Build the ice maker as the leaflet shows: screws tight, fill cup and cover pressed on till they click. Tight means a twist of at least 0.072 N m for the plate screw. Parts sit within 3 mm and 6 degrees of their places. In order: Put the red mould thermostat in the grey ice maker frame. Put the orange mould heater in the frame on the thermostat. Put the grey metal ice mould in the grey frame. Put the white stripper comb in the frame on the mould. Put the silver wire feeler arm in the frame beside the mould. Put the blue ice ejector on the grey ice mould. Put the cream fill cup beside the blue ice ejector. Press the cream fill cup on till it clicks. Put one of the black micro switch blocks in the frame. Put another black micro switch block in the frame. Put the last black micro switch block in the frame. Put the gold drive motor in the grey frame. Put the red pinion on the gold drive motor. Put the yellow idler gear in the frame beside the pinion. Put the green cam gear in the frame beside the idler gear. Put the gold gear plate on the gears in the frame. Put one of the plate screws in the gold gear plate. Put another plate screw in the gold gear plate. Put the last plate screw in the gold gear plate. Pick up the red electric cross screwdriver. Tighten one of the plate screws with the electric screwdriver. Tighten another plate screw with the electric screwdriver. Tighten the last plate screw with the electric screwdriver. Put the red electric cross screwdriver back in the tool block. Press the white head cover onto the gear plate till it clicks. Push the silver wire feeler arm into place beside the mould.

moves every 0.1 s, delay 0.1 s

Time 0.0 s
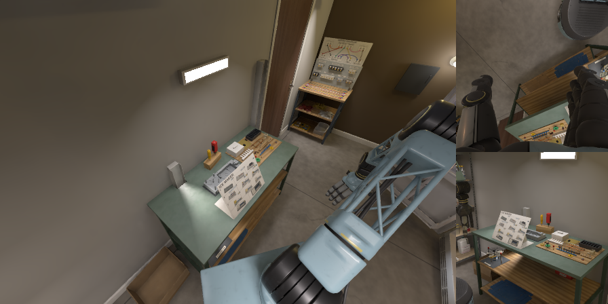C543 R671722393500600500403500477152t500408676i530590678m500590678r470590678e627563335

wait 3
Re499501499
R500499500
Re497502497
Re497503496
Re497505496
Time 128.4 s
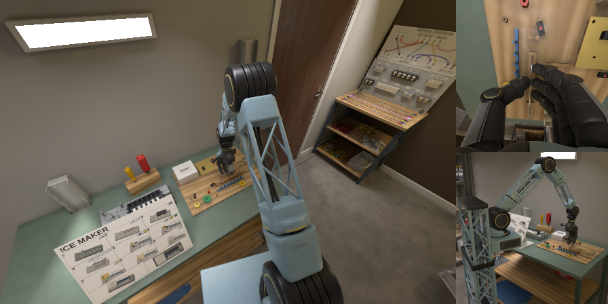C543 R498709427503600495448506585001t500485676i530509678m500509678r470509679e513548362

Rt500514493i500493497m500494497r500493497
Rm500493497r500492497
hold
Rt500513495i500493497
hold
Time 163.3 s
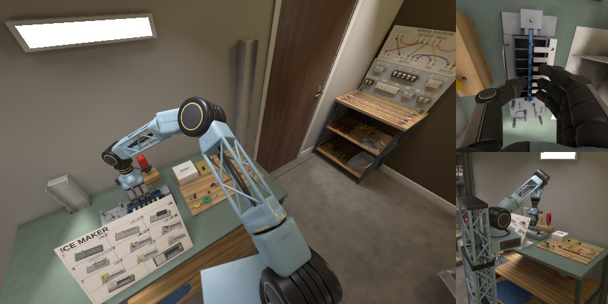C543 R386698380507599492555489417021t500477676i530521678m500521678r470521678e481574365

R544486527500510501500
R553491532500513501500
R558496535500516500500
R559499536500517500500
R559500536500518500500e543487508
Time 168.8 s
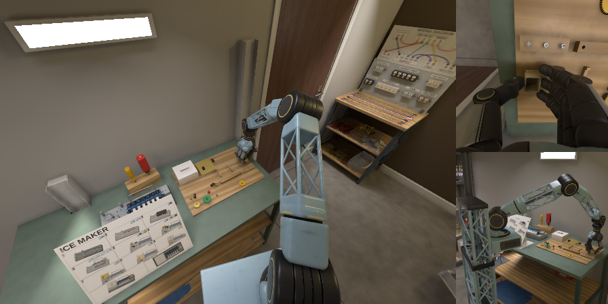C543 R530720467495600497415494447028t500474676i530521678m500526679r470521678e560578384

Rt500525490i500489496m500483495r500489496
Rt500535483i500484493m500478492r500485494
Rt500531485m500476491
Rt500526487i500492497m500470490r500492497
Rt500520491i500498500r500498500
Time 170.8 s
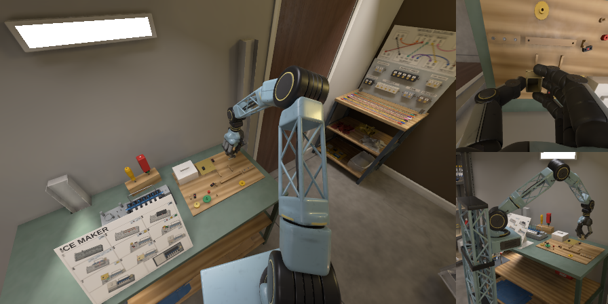C543 R505692453495600498415494447026t500478675i530510675m500527679r470511675e549554371

R441493465t500515495m500480494
R441496464t500513495i500501500m500481494r500500501
R441499464500500501500t500512496i500501501r500501501
R441500464500500502500t500510496i500502501m500481494r500502501
R442500464t500509497i500502501m500482495
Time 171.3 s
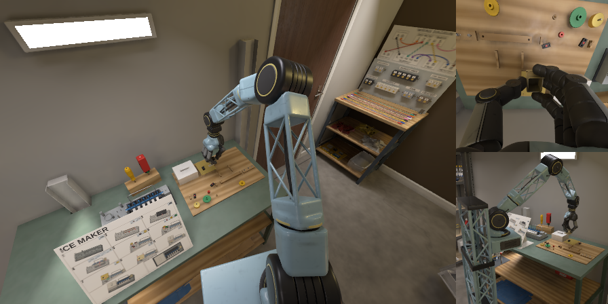C543 R475689435494600498416494446026t500479675i530510675m500529680r470511675e534547365

R441500465i500502501r500502501
R440500464500499501500t500508498
R440500464500499502500m500481494
R442500465t500508497i500501500m500482494r500501500
R443500466t500507497i500502500m500484495r500502500
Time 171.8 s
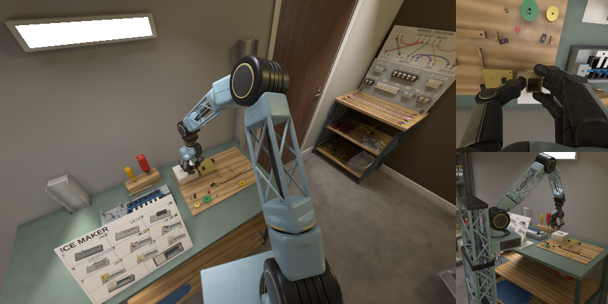C543 R442690415491600498416492446026t500478676i530512676m500528680r470513676e514545360

R444502466500499501500t500507498m500485496
R451504470m500484495
R459508475t500511496i500499500m500482494r500499500
R469512481500500501500t500513495i500498499m500481494r500498499
R477515486
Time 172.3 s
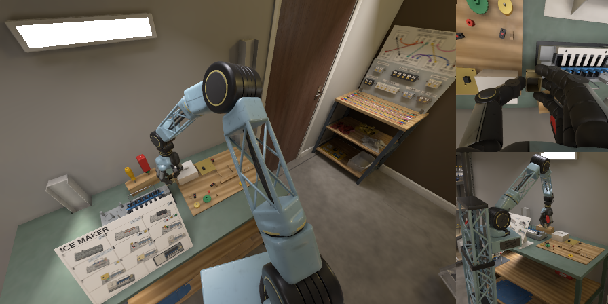C543 R419691401491600498417491445026t500477676i530513676m500527679r470514676e501547357

R488515493
R495514497i500499500r500499500
R499510499t500514495i500498500m500480494r500498500
R500506499
Ri500499500r500499500
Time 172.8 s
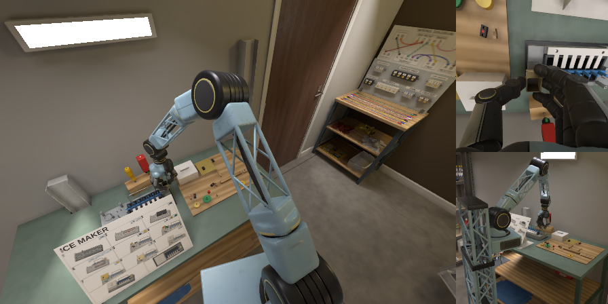C543 R413698397490600498417491445026t500478676i530511675m500527679r470512675e494551357

Rt500513496m500482494
Rt500511496i500501500r500501500
Rt500510497i500502501m500483495r500502501
Rt500509497m500484495
Rt500508498i500502501r500502501
hold
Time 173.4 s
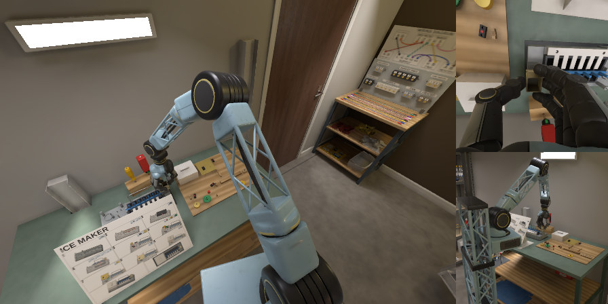C543 R413699397490599498417490445026t500478676i530512676m500527679r470513676e494552358

Rt500507497i500502500r500502500
Rt500507497m500485495
Rt500507498m500486496
Rt500509497m500483495
Rt500515495i500497499m500481494r500497499
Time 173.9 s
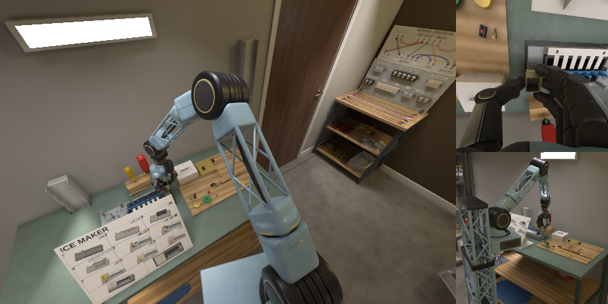C543 R413699397490599498417490445026t500476676i530514676m500526679r470515676e494552358

R500500500t500516494i500496499m500480493r500496499
R498502499
R496505497t500514495
R496506497t500513496i500501500m500482495r500501500
R498504498t500511496
R500502500m500483495
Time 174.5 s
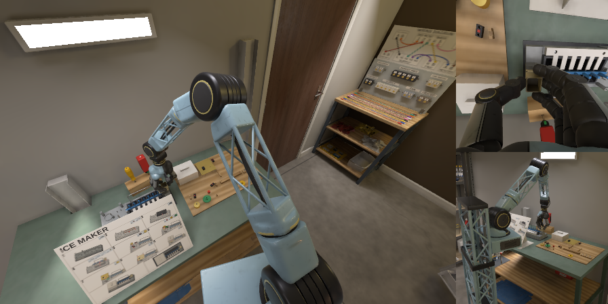C543 R411701396490599498417490445026t500478676i530510675m500527679r470511675e493553358

Rt500509497i500501501r500501501
Ri500501501m500481494
hold
Rm500482494
Rt500508497i500501500m500484495r500501500
Rt500508498
hold
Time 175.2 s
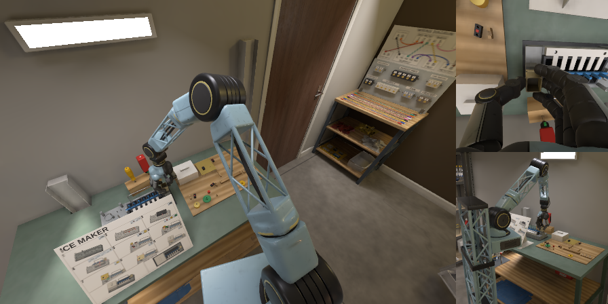C543 R411701396490599498417490445026t500477676i530512676m500527679r470513676e493553358

Rm500482494
hold
hold
Rt500509497m500484495
R500500499500502500500
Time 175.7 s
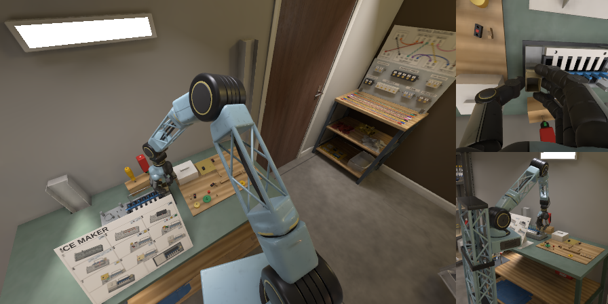C543 R411701396490599498417490445026t500476677i530513676m500526679r470514676e493553358

R500501499
R500503499
R500505500r500501500
R500505500
R500504500
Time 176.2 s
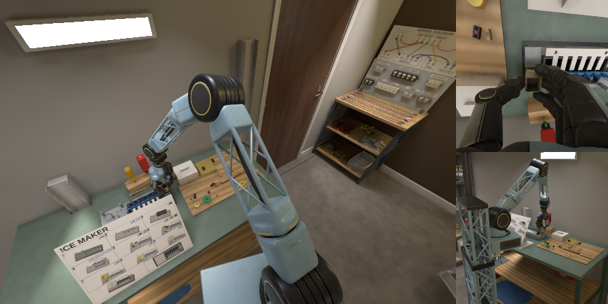C543 R411702396490599498416491447027t500476677i530513676m500526679r470514676e492553358

R500503500
R500503500
Rt500510497r500499500
Rm500483495
hold
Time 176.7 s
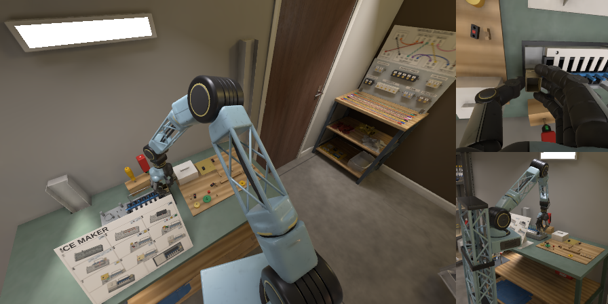C543 R411704396490599498416491447026t500477677i530513676m500526679r470514676e491554358

hold
Rt500505499m500491498
Rt500501500m500499500
Rt500499500i500501500m500501500r500501500
R500501500r500502500
Rt500499499i500502500m500500499
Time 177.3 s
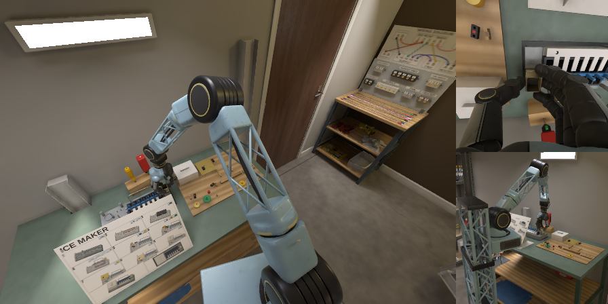C543 R411704396490599498416491447029t500475677i530513676m500528680r470514676e491554358

Rt500499500i500502500m500501500r500502500
Rt500495499i500506500m500505499r500506500
Rt500491499i500513501m500508499r500512501
Rt500491499i500514501r500513501
Rt500495500i500511502m500503500
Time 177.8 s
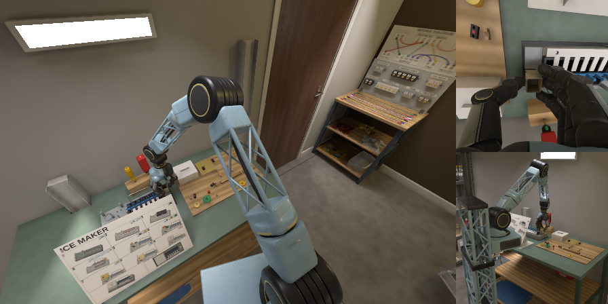C543 R411704396490599498416490447040t500470676i530522677m500534678r470523677e491555358

Ri500506501m500499500r500506501
Rm500497500
Rm500496500
Ri500501500
hold
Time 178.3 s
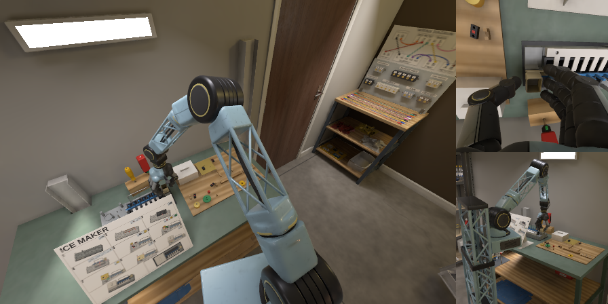C543 R411704396490599498416490447042t500466676i530531678m500532678r470531678e491555358

hold
R501496500
R501490500
R500485500
R500484500
R500487500
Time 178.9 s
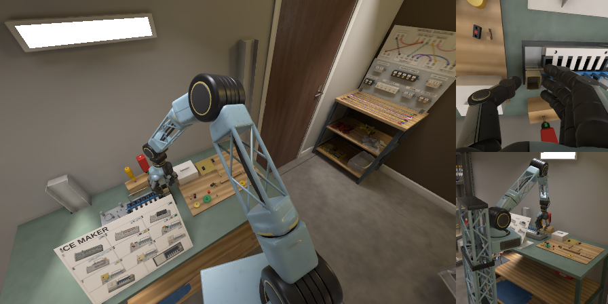C543 R411701396490599498416490447042t500466676i530531678m500531678r470531678e492553357

R501491500
R500495500
hold
hold
hold
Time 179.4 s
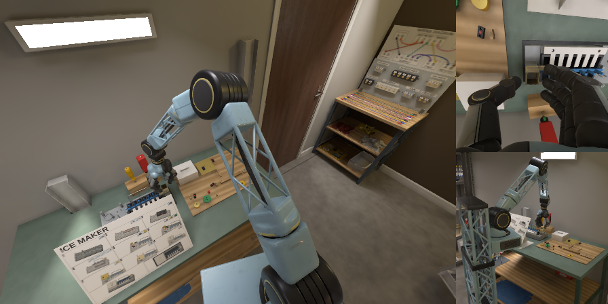C543 R411697396490599498416491447042t500466676i530531678m500531678r470531678e494551356

hold
R499500500501500497500t500504500i500497500m500496500r500497500
R497501500501499494500t500507500i500493500m500493500r500493500
R495501499501498493500t500510500i500490500m500490500r500490500
R496501499501499494500t500504499i500498499m500498499r500498499
R499500500501500496500t500514495i500493498m500492498r500493498
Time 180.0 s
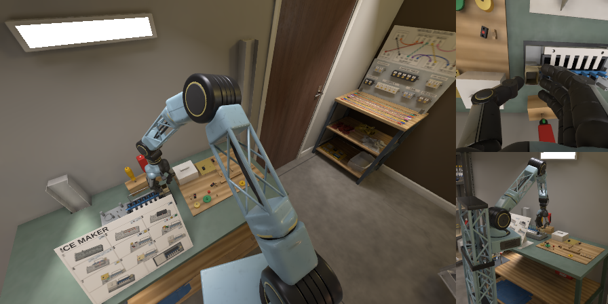C543 R410697396497600499416497445027t500473676i530524678m500524678r470524678e490552355

Rt500502500i500498500m500498500r500498500
Rt500503501i500497501m500496501r500497501
Ri500498501m500498501r500498501
Rt500509497i500495498m500495498r500495498
Rt500500501i500499500m500499500r500499500
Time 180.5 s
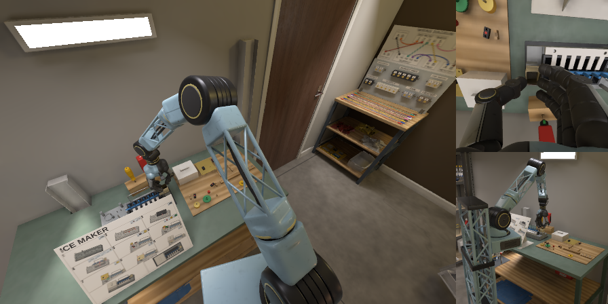C543 R410697396500600500416500445018t500478676i530520678m500520678r470520678e487553354

Rt500505498i500498499m500497499r500498499
Rt500511496i500494499m500493499r500494499
Rt500498501i500500501m500501501r500500501
Rt500495502r500502501
hold
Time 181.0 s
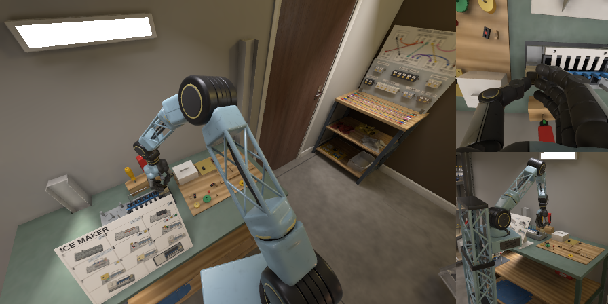C543 R410697396500600500416500445007t500485674i530516677m500516677r470516677e487552354

Rm500502500
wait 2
R500501500
R500503499500499500500
R501505499
R501505500
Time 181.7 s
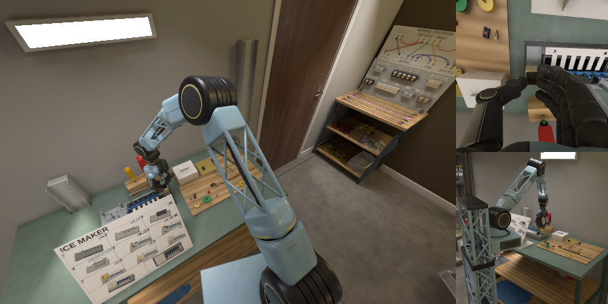C543 R410698395500600499417500445016t500479676i530518678m500519678r470519678e487553354

R500504501
R500502500
R500502500
hold
R500502500
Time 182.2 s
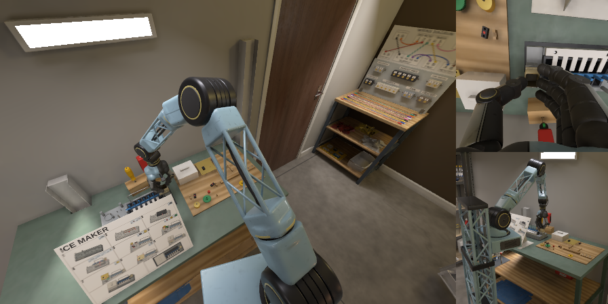C543 R410700396500600500417500445016t500479676i530518678m500519678r470519678e486554355

hold
R500500500m500501501
hold
hold
hold
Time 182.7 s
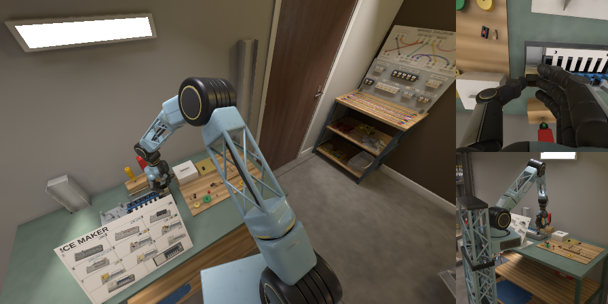C543 R410700396500600499417499445016t500479676i530518678m500519678r470519678e486554355

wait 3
R501503500
R501506500m500502501
R501508500
R501510500
R501511500
hold
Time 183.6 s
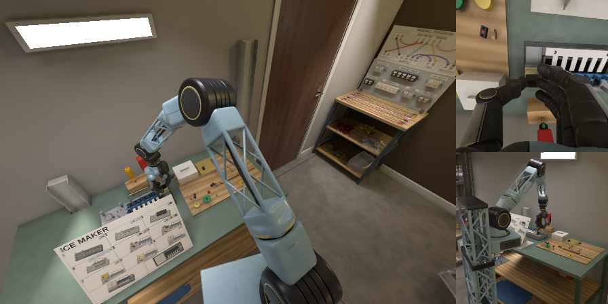C543 R409700396499600500417499445016t500479676i530518678m500519677r470519678e486554355

Rm500502502
Rm500502503
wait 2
R502514501t500499501
R502517501m500502503
R502519501
R502520501m500503504
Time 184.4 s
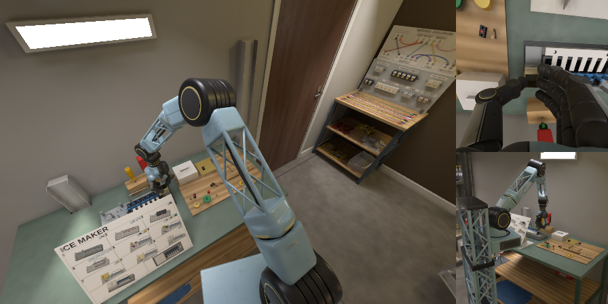C543 R409701396498600500417499445016t500478676i530518678m500517676r470519678e485555356

R502521501m500505505
R502522501t500502500
Rm500506505
Rm500506506
Rt500503500m500507506
Rm500508506
R499502502500500500500m500508507
R500505501500500499500t500504500m500509507
R502511500500500498500
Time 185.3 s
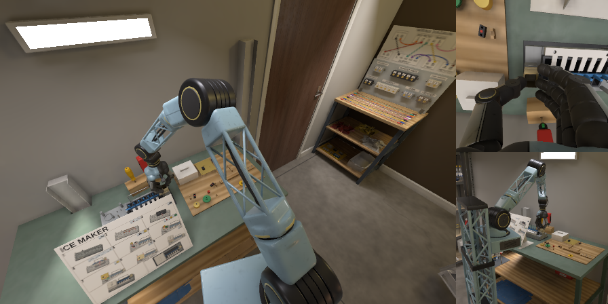C543 R409700396498600500417498444019t500478676i530518678m500521681r470519678e487554355

R504504498t500501500m500499499
R503497498500501498500m500496497
R502492498t500498501m500494496
R502489499t500498501m500492496
R501491500m500494497
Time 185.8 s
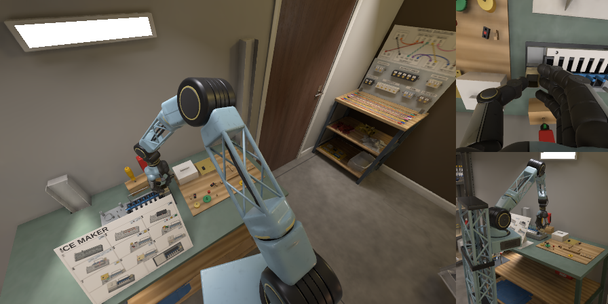C543 R410699395501600500416501445020t500481676i530518678m500524681r470519678e486553354

R501495500m500497498
R500498500t500499500
hold
Rm500501501
hold
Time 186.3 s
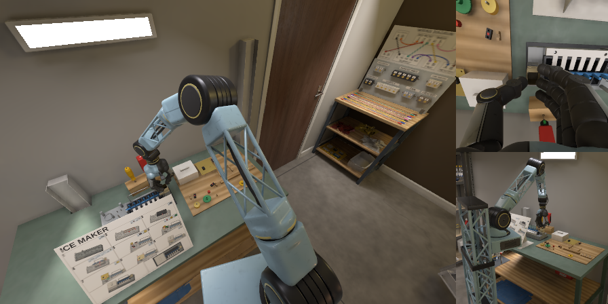C543 R411697396501600500416501445016t500479676i530518678m500519678r470519678e487552353

hold
Ri500508500m500499500r500507500
Ri500513501r500514501
Ri500520504r500520504
Ri500520503r500520503
Ri500521502r500521502
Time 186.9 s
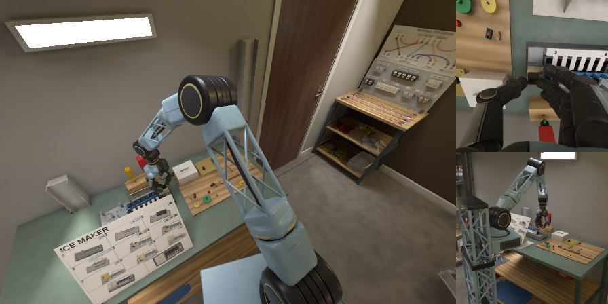C543 R411697396501600500416501445016t500479676i530534681m500519678r470534680e487552353

Ri500521501r500521501
Ri500521500r500521500
Ri500521499r500521499
Ri500521497r500521497
Ri500521496r500521496
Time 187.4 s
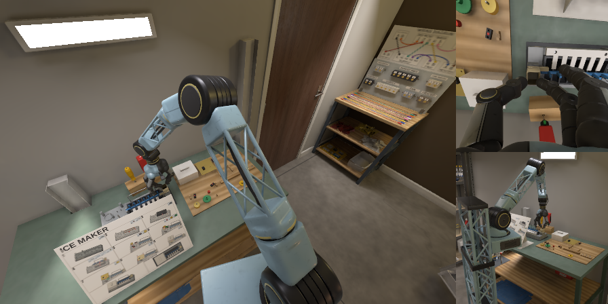C543 R411697396501600500416501445016t500479676i530565682m500518678r470565681e487552353

Ri500521495r500521495
Ri500521493r500521493
Ri500520492r500520492
R501496500i500520491r500520491
R502490500500499500500i500516493r500516493
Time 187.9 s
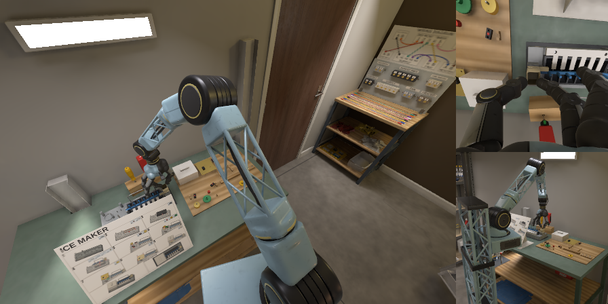C543 R411697396501600500416501445016t500479676i530596673m500518678r470596673e487552353

R508484499500494500500i500512494r500512494
R518482499500488500500i500509495r500510495
R529484500500481500500i500509495r500509495
R534489499499474499500i500507496r500508495
R535494499499470499500i500506497r500508495
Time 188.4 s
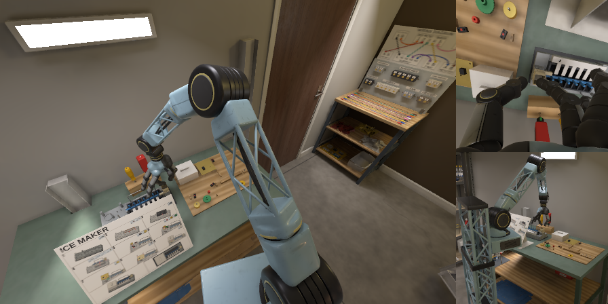C543 R419689395501600500429501430016t500479676i530614664m500518678r470616663e494546352

R534498499499468500500i500506496r500507495
R533499500499467500500i500506496r500506495
R534501500499467500500i500506495
R533506499499468499500r500503497
R534513499500470499500r500505496
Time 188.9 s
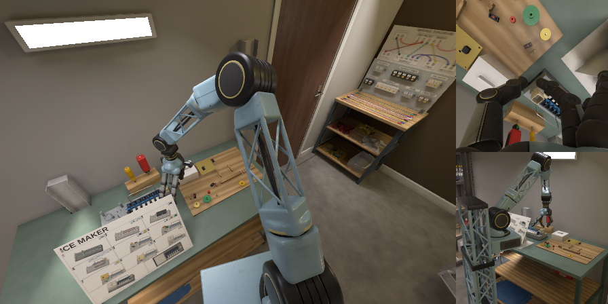C543 R436689395501600500479500402016t500479676i530624658m500518678r470622660e510542356

R532524499500473500500
R529537499499478500500r500503498
R523544500499485500500
R514544500500491500500
R508538499500496500500
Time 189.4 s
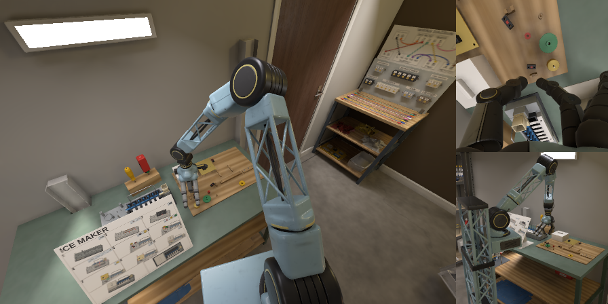C543 R450707395501600500519500402016t500479676i530625656m500518678r470626656e519549365

R504532499
R502525501
R501518500
R500512500
R500507499
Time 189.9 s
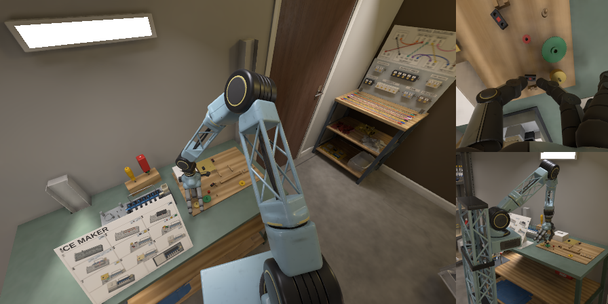C543 R452718395501600500520499402016t500479676i530625656m500518678r470625657e515556369

R500504500
hold
hold
R500499500500499500500
hold
hold
